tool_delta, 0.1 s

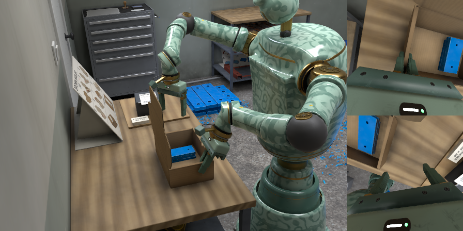R -38 606 1220, 0 100 -1, -80 1 60, 92. L 52 680 930, -46 88 -11, -25 0 97, 9. Base. Camera 736, -3 46 89, 100 6 0

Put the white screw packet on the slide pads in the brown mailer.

R482530500499500481500 L500500501500500500491
